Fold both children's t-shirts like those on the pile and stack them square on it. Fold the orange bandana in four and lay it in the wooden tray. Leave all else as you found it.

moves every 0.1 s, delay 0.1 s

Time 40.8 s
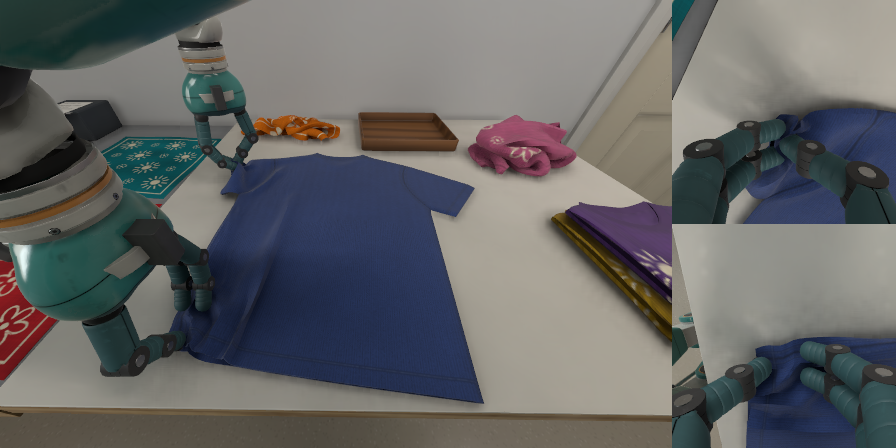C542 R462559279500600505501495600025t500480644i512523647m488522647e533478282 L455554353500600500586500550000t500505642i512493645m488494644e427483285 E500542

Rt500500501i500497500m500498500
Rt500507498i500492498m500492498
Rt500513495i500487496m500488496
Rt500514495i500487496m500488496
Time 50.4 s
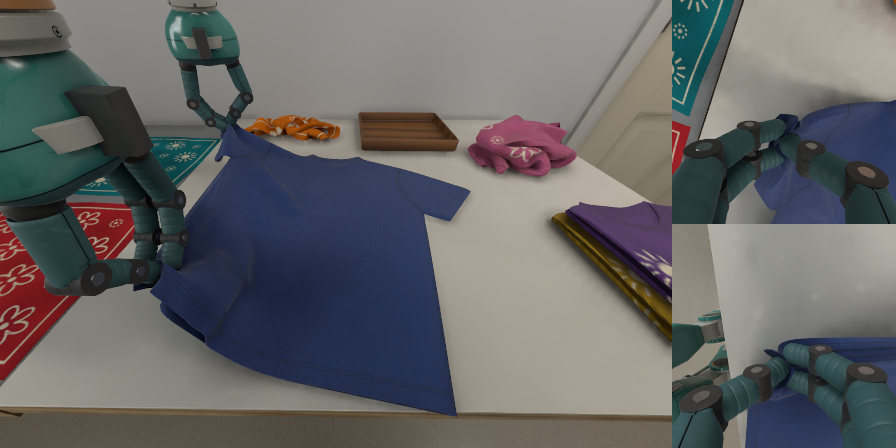C542 R462541281496600500501500600000t500495642i512508644m488507644e537469284 L455537356496599511594501533000t500505642i512493645m488494644e420474285 E500542

R493512500501500498500 L486516501499494498500
R494511500i500483492 L487515501499494498500
R494510500500500499500 L488514501499494498500
R494510501 L489513501498495499500
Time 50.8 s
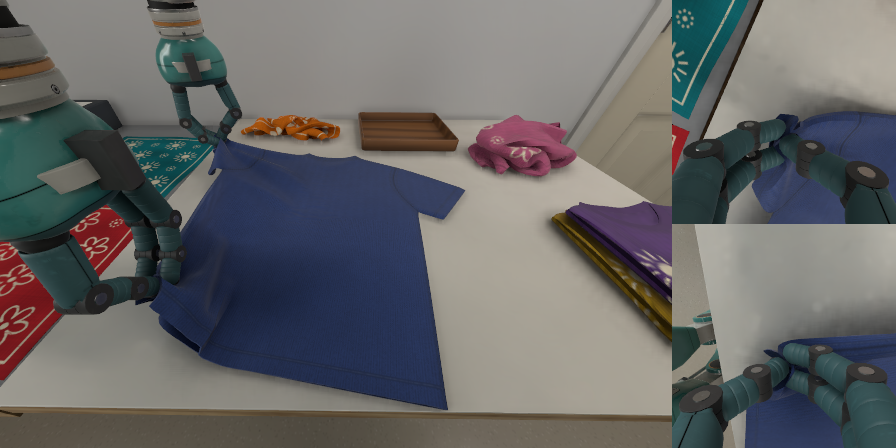C542 R459547281499600501501499600000t500495642i512508645m488507644e532472282 L449545357499600508591497542000t500505642i512493645m488494644e419477284 E500542

R495509500 L490511502498496499500
R496508500 L490510501499497499500
R496508501 L491509501499498500500
R496508501 L491509501499498500500
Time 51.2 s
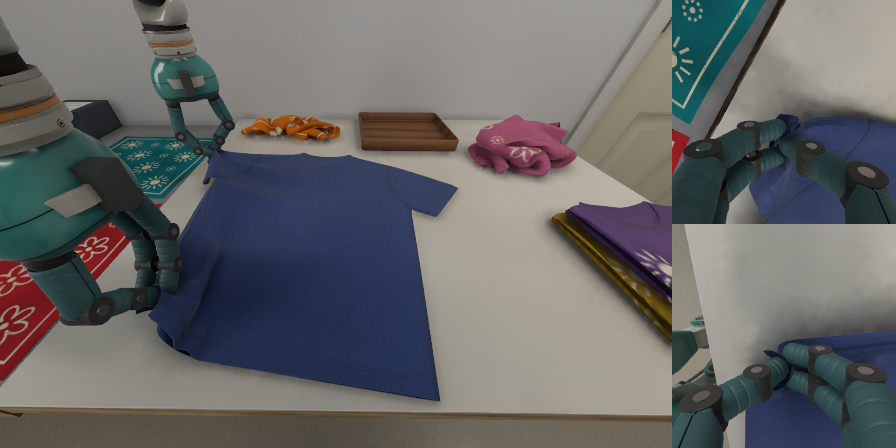C542 R456551282500600500501500600000t500495642i512507645m488507644e529474281 L444550357500600506588497547000t500505642i512493645m488494644e420480284 E500542

R496507501 L492508501499498500500
L495505500499498500500
R499501500
hold
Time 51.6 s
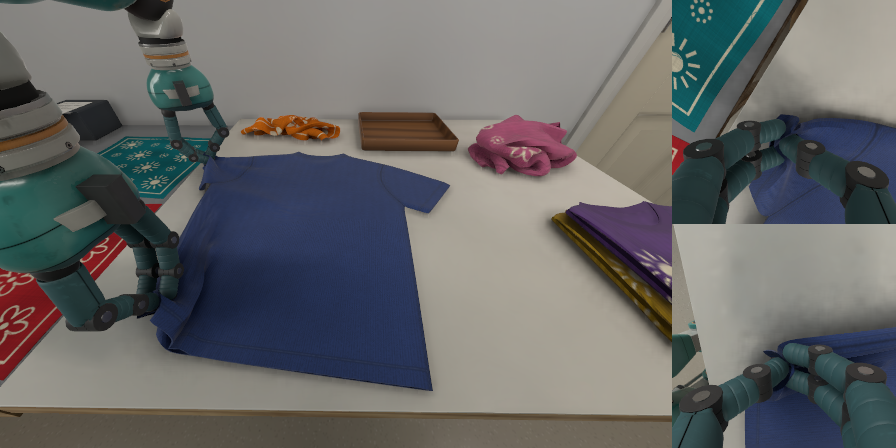C542 R455554282500600500501500600000t500495642i512507645m488507644e527476280 L441553357500600504586498550000t500505642i512493645m488494644e422481284 E500542

hold
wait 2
R501498500 L502496501500502501500
R501497500500501501500 L504492501501503502500
R501497500499501502500 L506491500501504502500
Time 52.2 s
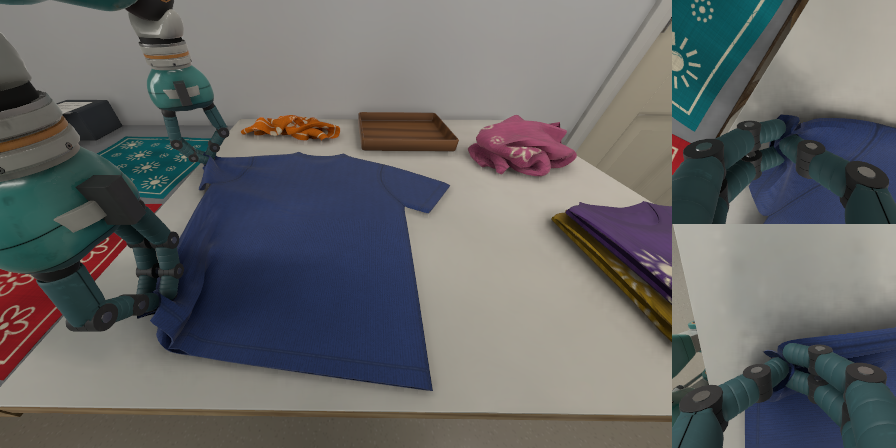C542 R455553282500600501502499600000t500495642i512507645m488507644e528476280 L442552358499600504587499549000t500505642i512493645m488494644e422481284 E500542

R501497499499500503500 L505492499501504501500
R501497499500500503500 L507491499501504501500
R501497500500501502500 L508490500501504502500
R502497500500501502500 L509490500501504502500
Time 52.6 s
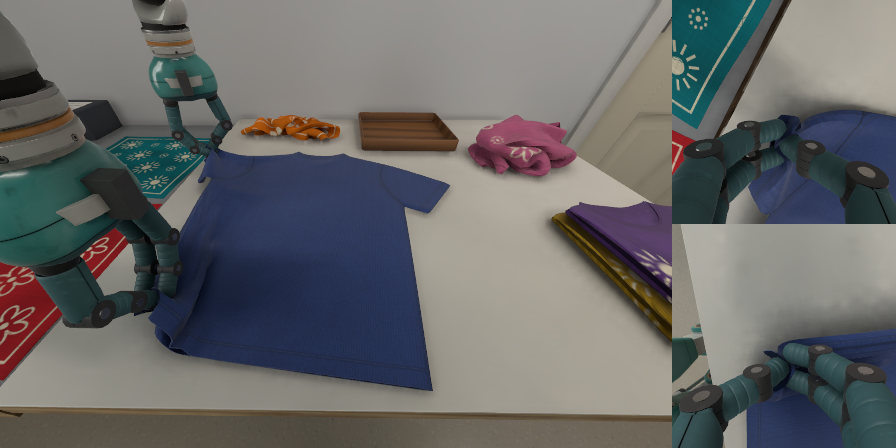C542 R455552282496600500502500600000t500495642i512507645m488507644e530475281 L444549357498600506590500544000t500505642i512493645m488494644e420479284 E500542

R503497500500501502500 L509490499502505502500
R503496500500501503500 L510490499502505502500
R502496499500501503500 L512490499501505502500
R503496499499501504500 L515489499502507503500
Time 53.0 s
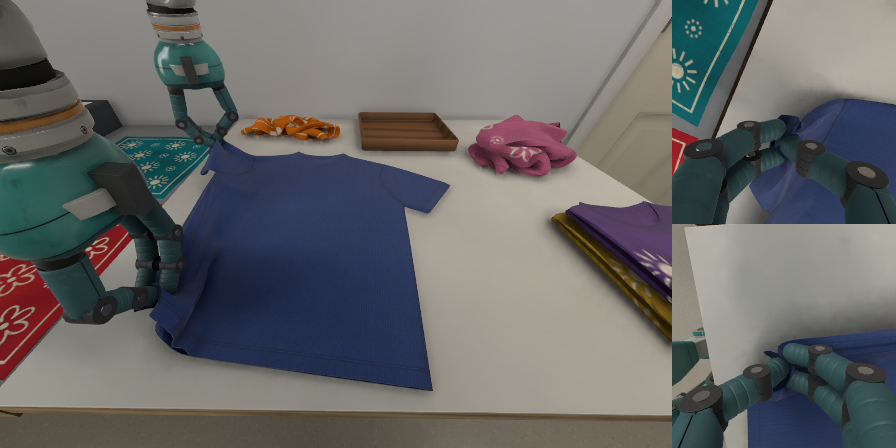C542 R456551282492600500504500600000t500495642i512507645m488507644e533475282 L448544357495599509593502538000t500505642i512493645m488494644e420477284 E500542

R504496500499501505500 L517488499503509504500
R505495499500501506500 L518488499503510505500
R505495499500502507500 L521488498503511505500
R506495499500502508500 L524487498504512506500
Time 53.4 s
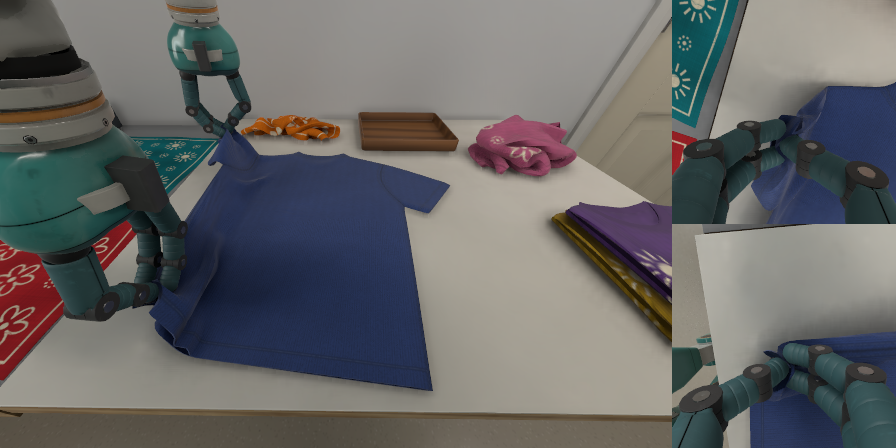C542 R458548281484599500506501600000t500495642i512507645m488507644e541475285 L456538356490598515597507524000t500505642i512493645m488494644e422473285 E500542

R507495498500501508500 L526489497504513506500
R508496498499501508500 L527491498504513506500
R507498498499501508500 L526494498504513507500
R507500499499501508500 L526499497503513507500
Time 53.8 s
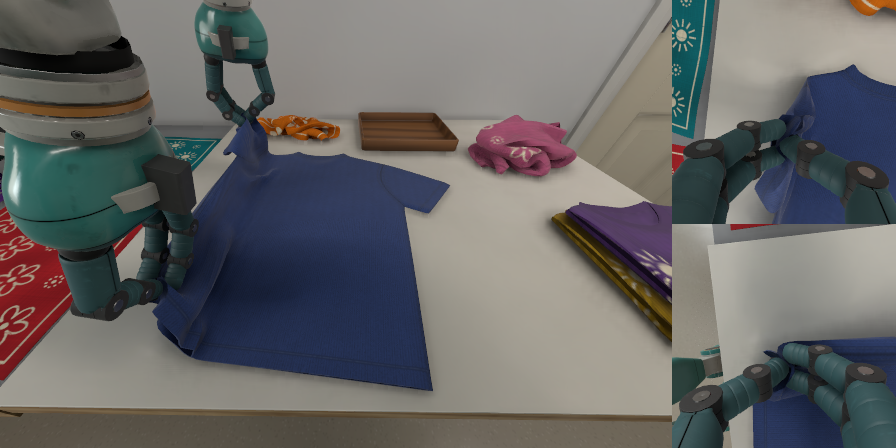C542 R460546281473596501508502600000t500495642i512507645m488507644e549476286 L466534356485596523599514507000t500505642i512493645m488494644e425470286 E500542

R508501498499501508500 L526503497501512507500
R508502498500501508500 L526507497500511507500
R508503499500501508500 L525509498501510508500
R508504499499502508500 L523511497501510507500
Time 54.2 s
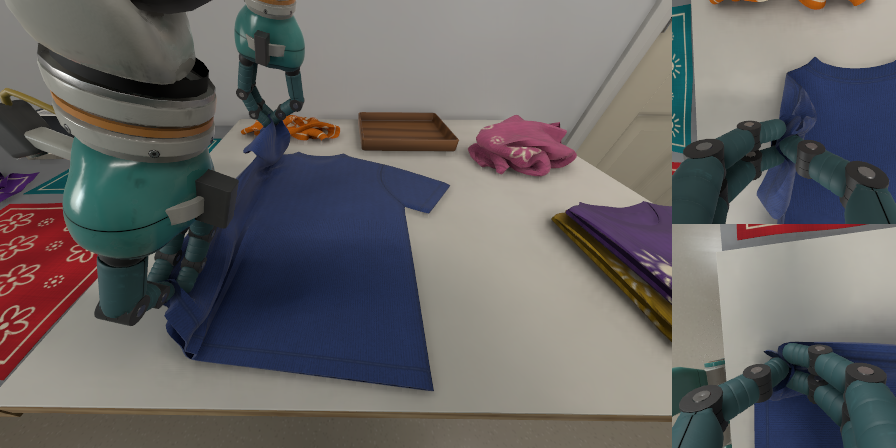C542 R463547280461592501509503600000t500495642i512507645m488507644e559479286 L477535354479594529596525489000t500505642i512493645m488494644e434470288 E500542

R507505498499501507500 L522512497501510507500
R506505498499501506500 L519512498500509507500
R506505499499501506500 L517512498500508506500
R506504499500501506500 L515512498500507505500
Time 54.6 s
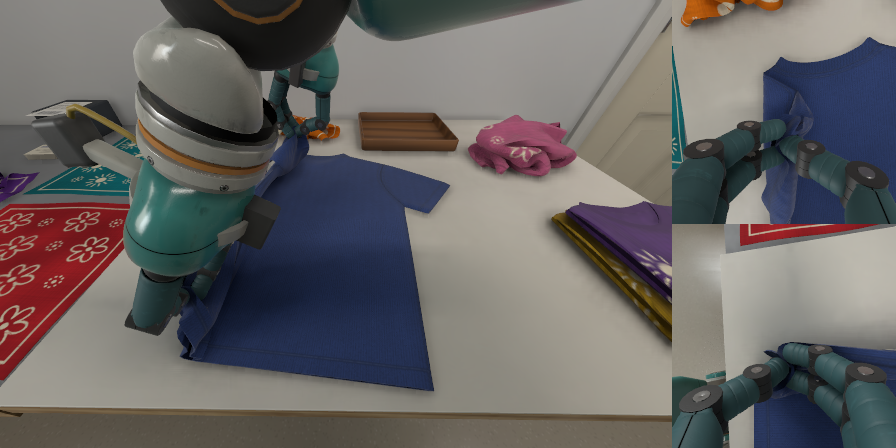C542 R467549279451587501511505599000t500495642i512507645m488507644e570485284 L487541353473590533590536475000t500505642i512493645m488494644e446473288 E500542

R505504498500500504500 L513512498500505505500
R504505498500500503500 L511512499499504505500
R504506499500500504500 L510512499499505505500
R504506499499500504500 L509512499500505504500
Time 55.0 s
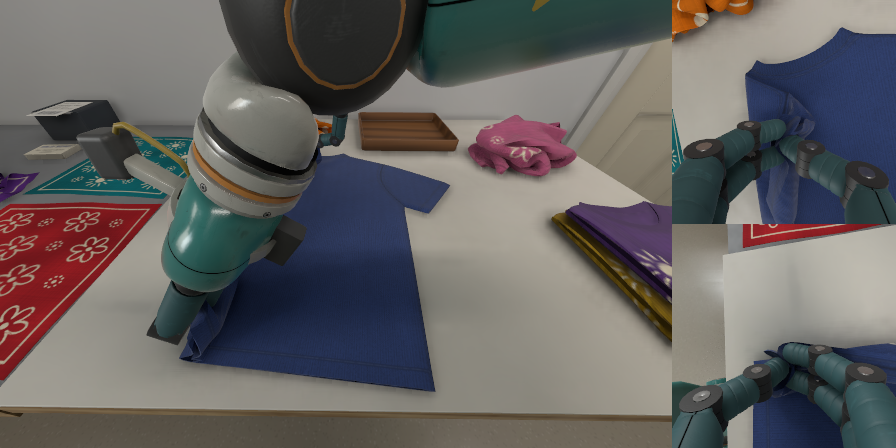C542 R469550279446584501511506599000t500495642i512507645m488507644e573487283 L492546352469589535585542468000t500505642i512493645m488494644e453476286 E500542

R503505499499501503500 L509512499500504504500
R503505499500501503500 L508512499499503504500
R502505499500500503500 L507512499499503503500
R502505499500500503500 L506511500500504503500
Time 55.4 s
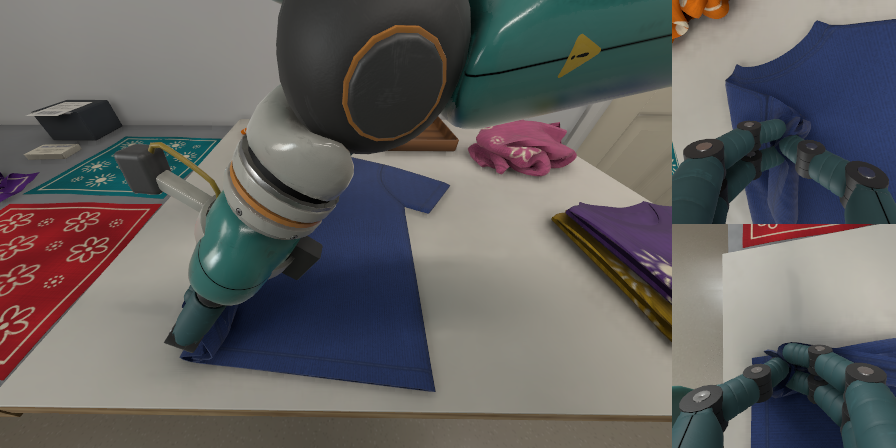C542 R470553279441581501511507599000t500495642i512507645m488507644e578491281 L496551351466587536580547462000t500505642i512493645m488494644e461479284 E500542

R502505500500500502500 L505510500500504503500
R502503500 L503506500500502502500
R501501500
hold
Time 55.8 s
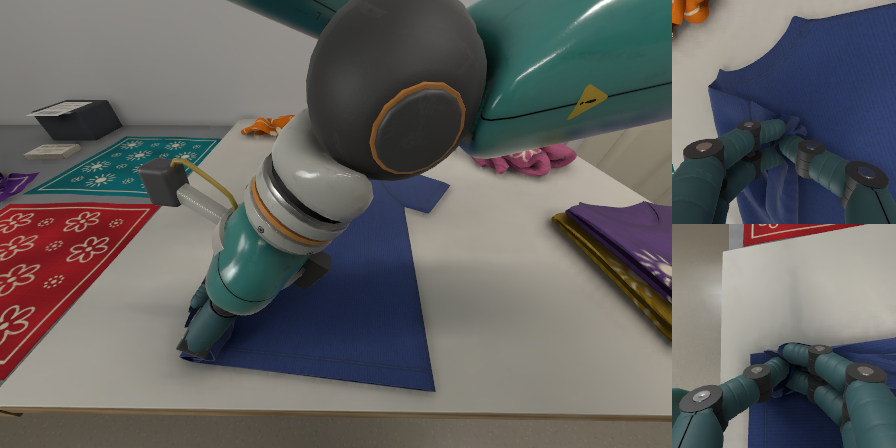C542 R471555279439579501511507599000t500495642i512507645m488507644e579493280 L498555351464586537576550458000t500505642i512493645m488494644e466482282 E500542

hold
hold
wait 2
R494496500500500503500 L499500500
R489493501500500506500 L497499501
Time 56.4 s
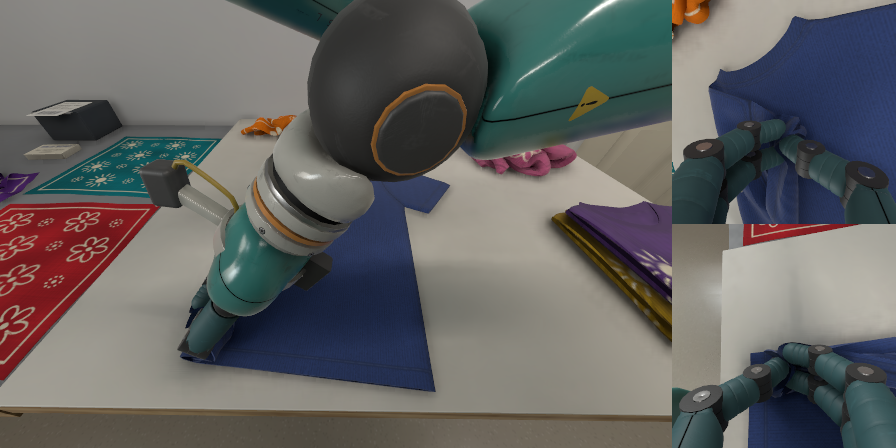C542 R471555278438579501511507599000t500495642i512507645m488507644e580493280 L498555351464586537576550459000t500505642i512493645m488494644e466482282 E500542

R489493501500500507500 L497499501
R490494501500500508500 L498499501
R492495500500500508500 L499498500
R495497500500500507500 L499498500
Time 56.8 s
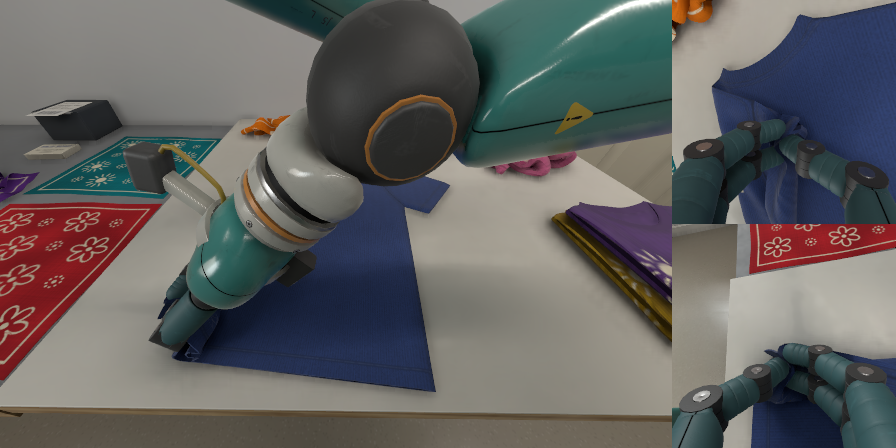C542 R466551279430571501510508599000t500495642i512507645m488507644e580495279 L497555352464586537576550459000t500505642i512493645m488494644e464482283 E500542

R498499500500500508500
R500501500500500509500 L500499501
R502502499500500509500
R502503498500500509500 L501498500
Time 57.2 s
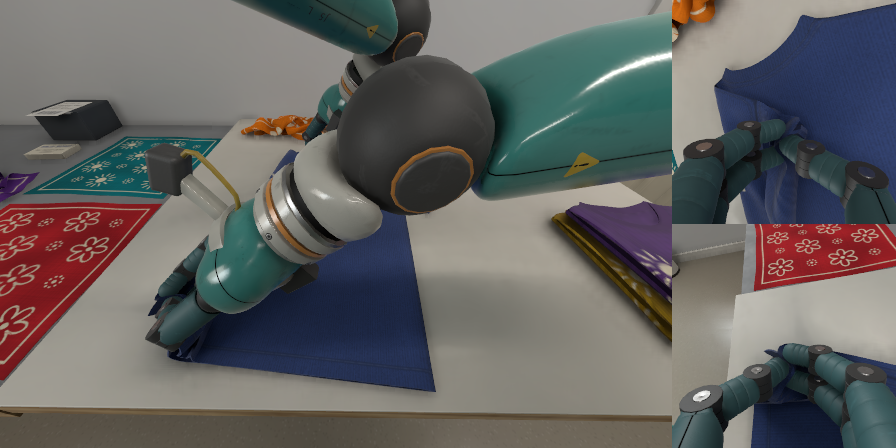C542 R465551279422562501509509599000t500495642i512507645m488507644e583499276 L497554352464586537576550459000t500505642i512493645m488494644e464482283 E500542

R502503498500500510500 L501498500
R503504499500500510500 Lt500483490i500516492m500514493
R503503499500500508500 L501499500t500486493i500513494m500511495
R503502499500500506500 L501499500t500488494i500512495m500510496
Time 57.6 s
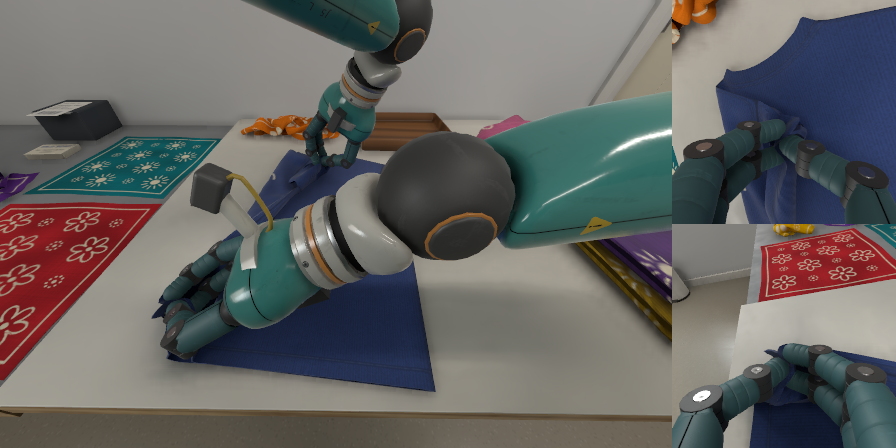C542 R466552278414551501508510599000t500495642i512507645m488507644e588504271 L497554352464586537576550459000t500505642i512493645m488494644e464481283 E500542

R502501499t500513493i500488495m500488495 L501499500t500492497i500508497m500506498
R501501499t500499500i500499500m500499500 L501499500t500503501i500499500m500498501
R501501499t500490503i500506502m500507502 Lt500510503i500493501m500492502
R502501499t500488504i500508502m500509502 L501500500t500510503i500492501m500492502
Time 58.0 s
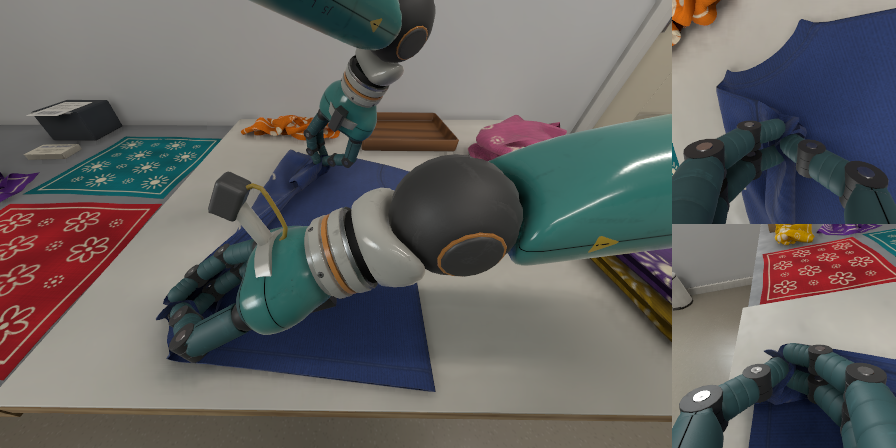C542 R467553278412547501507510599000t500494642i512508645m488508645e590505270 L498553352464586537576550459000t500507643i512492646m488493645e464481283 E500542

R502501499t500486503i500511501m500511501 L501500500t500514502i500489501m500488501
R502501500t500493502i500506501m500506501 L501499500t500506501i500495501m500494501
R502501500t500494500i500506500m500506500 Lt500507500i500493500m500493500
R502501500 L501500500t500503500i500496500
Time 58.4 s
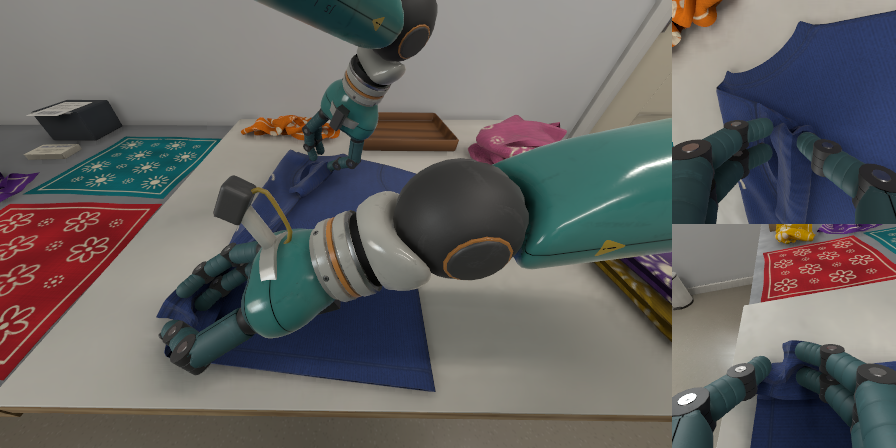C542 R468553278412547501507510599020t500480646i512518647m488518647e590505270 L498553352464586537576550459020t500520646i512483647m488482647e465481283 E500542

R503501500t500495500i500505500m500505500 L501500500t500505500i500494500m500494500
R503500500t500497500 L502499500t500503500m500496500
R503500500t500495500i500505500m500505500 L502499500t500506500i500494500m500494500
R503500500t500497500 L502500500t500503500i500497500m500497500
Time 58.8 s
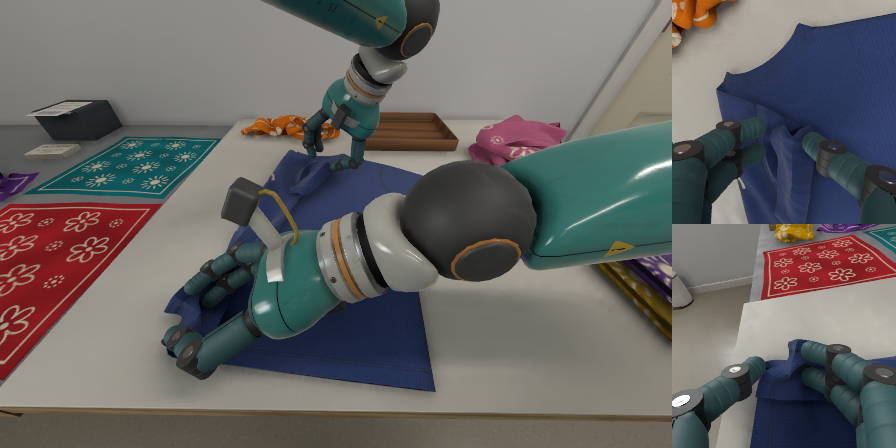C542 R469553278412547501507510599029t500476646i512522647m488522647e591504270 L499552352464586537576550459030t500524646i512477647m488477647e465481283 E500542

R503500500t500495500i500505500m500505500 L502499500t500505500i500494500m500494500
R504500500t500497500 L503499500i500497500m500497500
R505500499t500497500i500504500m500504500 L504499500t500503500i500496500m500496500
R507500499500500499500t500497500i500503500m500503500 L506498499t500503500i500497500
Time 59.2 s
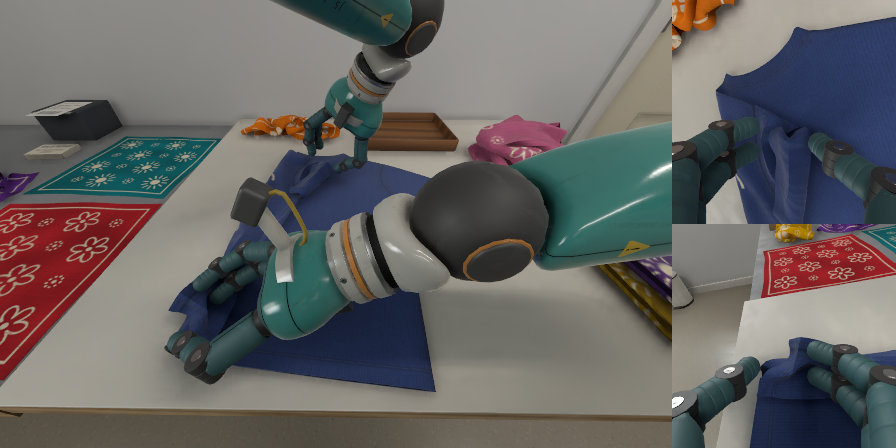C542 R470553278412547501507510599038t500472646i512527647m488527647e592504269 L500552352464586537576550459040t500529646i512472647m488472647e467481282 E500542

R509500499 L508497499
R509499499500500499500t500498500i500502500m500502500 L508497498m500498500
R510499499500500499500i500502500 L508497498
R511499499500500498500t500498500m500502500 L507496499t500501500i500499500
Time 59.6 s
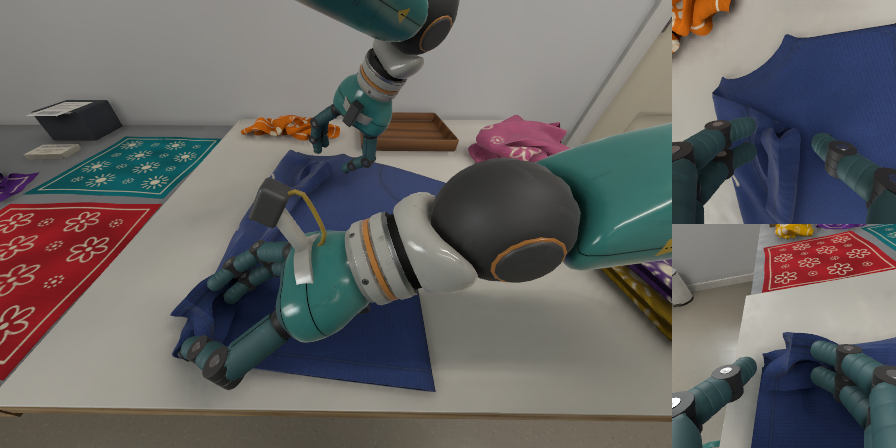C542 R474553277413549501507510599044t500469646i512530647m488530647e595502269 L503551351464586537576550458044t500531646i512470647m488470647e470481281 E500542

R510499499500500497500 L506496498500499499500
R510498500500500495500 L504495497499497497500
R511495500500500491500e503485506 L502493498499495495500
R511492500500500488500e501481509 L501491498499494493500
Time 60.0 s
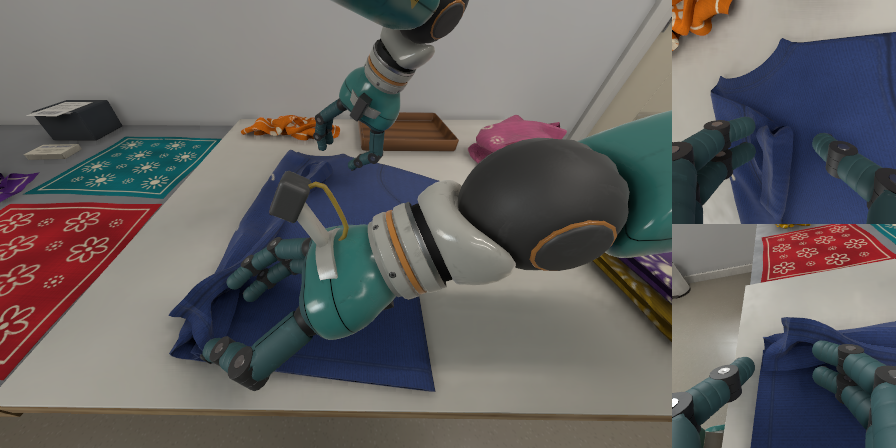C542 R480552277417556502508510599046t500468646i512531647m488531647e599497269 L505548350466587535580546461046t500532646i512469647m488469647e471479281 E500542

R511490500500500487500 L501489497499493492500
R511487500499500487500 L501486497498493492500
R512485500500500487500 L501484496498494493500
R512484501500500487500 L500483496499494493500
